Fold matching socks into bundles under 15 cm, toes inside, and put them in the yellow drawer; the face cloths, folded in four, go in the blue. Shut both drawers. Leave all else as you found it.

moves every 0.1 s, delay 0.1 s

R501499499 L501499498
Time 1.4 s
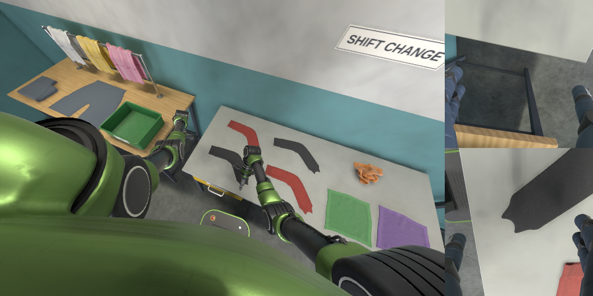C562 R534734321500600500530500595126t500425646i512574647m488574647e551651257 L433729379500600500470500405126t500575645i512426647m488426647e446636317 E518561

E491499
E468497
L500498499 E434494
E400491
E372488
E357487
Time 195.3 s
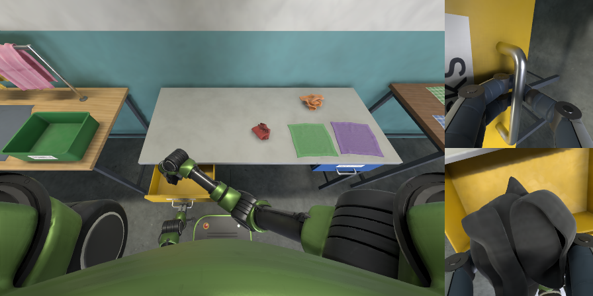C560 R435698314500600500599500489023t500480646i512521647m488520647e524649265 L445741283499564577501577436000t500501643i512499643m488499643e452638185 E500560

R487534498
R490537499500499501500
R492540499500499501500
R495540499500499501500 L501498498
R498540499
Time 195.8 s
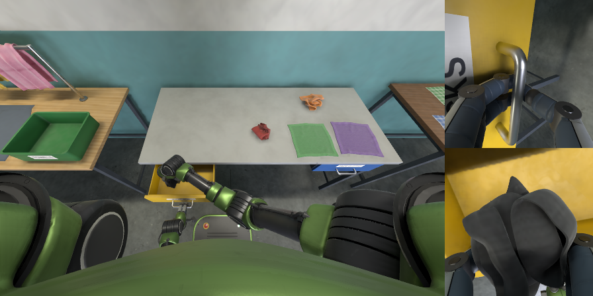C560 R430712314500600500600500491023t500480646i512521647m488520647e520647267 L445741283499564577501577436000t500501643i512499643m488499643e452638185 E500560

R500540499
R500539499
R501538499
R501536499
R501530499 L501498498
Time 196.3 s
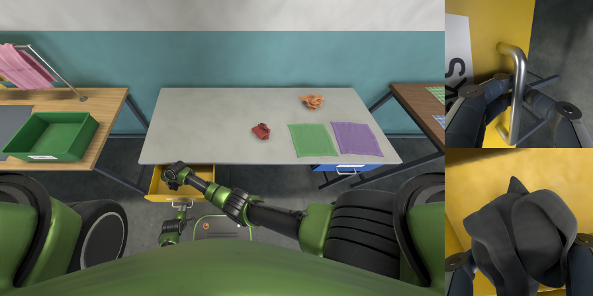C560 R429726314500600500600500491023t500480646i512521647m488520647e517645269 L445741284499564577501577436000t500501643i512499643m488499643e452638185 E500560

R501524499
R501516499
hold
hold
hold
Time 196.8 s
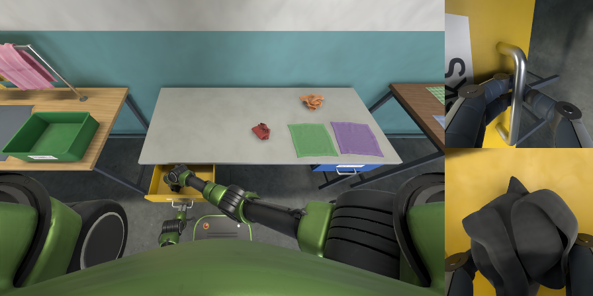C560 R429736314500600500600500491023t500480646i512521647m488520647e513642271 L445741284499564577501577436000t500501643i512499643m488499643e452638185 E500560

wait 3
R501502500
R501505500
R501508500
R501509501
R501510500
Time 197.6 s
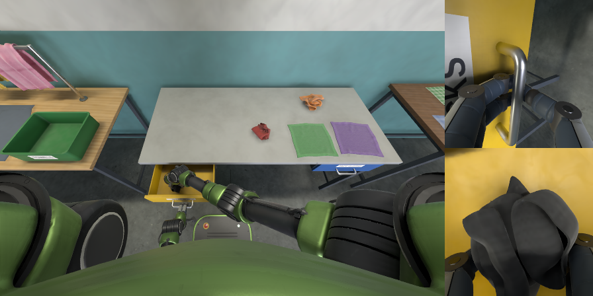C560 R429737314500600500600500491023t500480646i512521647m488520647e512641272 L445741284499564577501577436000t500501643i512499643m488499643e452638185 E500560

R501510500
R500509500500499500500
R501509500
R501506500
hold
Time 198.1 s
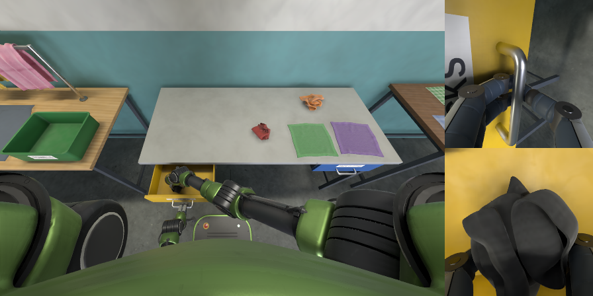C560 R429741314500600500600500492023t500480646i512521647m488520647e507637275 L445741284499564577501577436000t500501643i512499643m488499643e452638185 E500560

hold
hold
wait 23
Rt500499500i500500501m500501500
R501500500t500487502i500512502m500513502
Rt500467502i500531502m500532502
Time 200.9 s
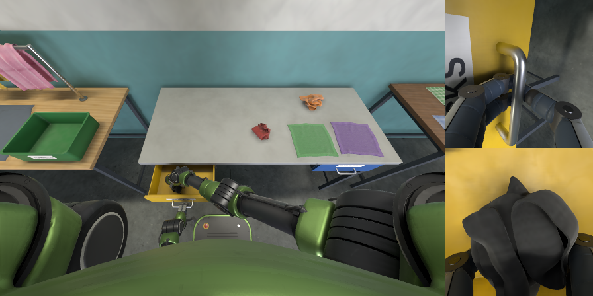C560 R429742314500600500600500492028t500477646i512523648m488523647e506636275 L445741284499564577501577436000t500501643i512499643m488499643e452638185 E500560

R501501500t500459499i500539499m500540500
R501500499i500532498
Rt500482497i500518497m500518497
Rm500507498
hold
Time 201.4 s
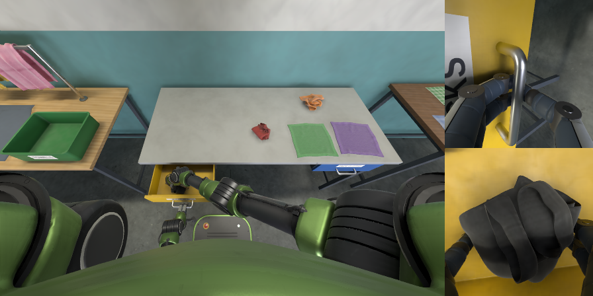C560 R429743315500600500600500492108t500437646i512562647m488562647e506636276 L445741284499564577501577436000t500501643i512499643m488499643e452638185 E500560

hold
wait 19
R501496499
R501491499
R501484499
R501478499
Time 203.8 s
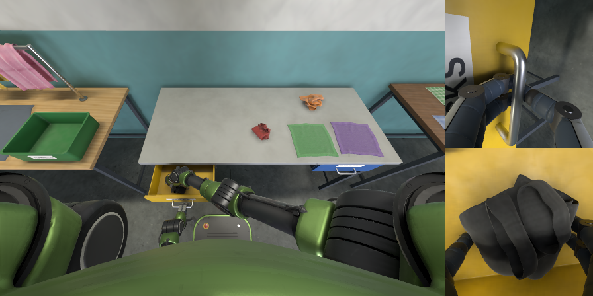C560 R430741314500600500600500492110t500436645i512563647m488563647e507637275 L445741284499564577501577436000t500501643i512499643m488499643e452638185 E500560

R501472499
R501467499
R501462500
R501460499
R503459499
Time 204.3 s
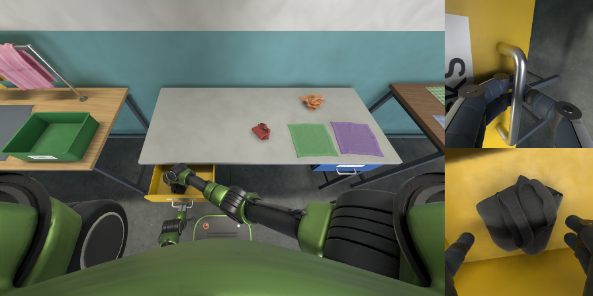C560 R429730314500600500600500492110t500436645i512563647m488563647e515643270 L445741284499564577501577436000t500501643i512499643m488499643e452638185 E500560

R505459499
R507459499
R510461499
R511466500
R511473500
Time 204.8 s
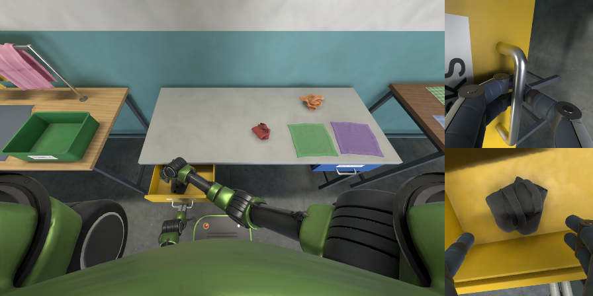C560 R432714314500600500600500492110t500436645i512563647m488563647e521647266 L445741284499564577501577436000t500501643i512499643m488499643e452638185 E500560

R508483500
L501498499
hold
hold
R501499499
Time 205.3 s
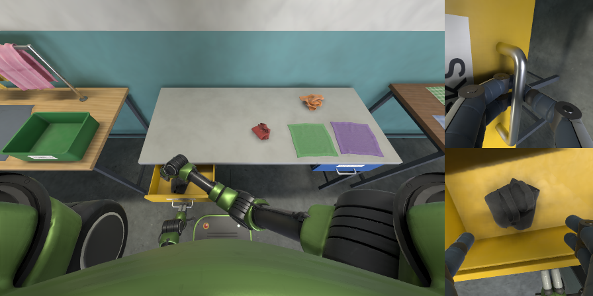C560 R433710315500600500600500492110t500436645i512563647m488563647e523648266 L445741284499564577501577436000t500501643i512499643m488499643e452638185 E500560

hold
R502497499t500496500i500504500m500504500
R508490501t500489500i500511500m500511500
R516481504
R526470508
R534462511
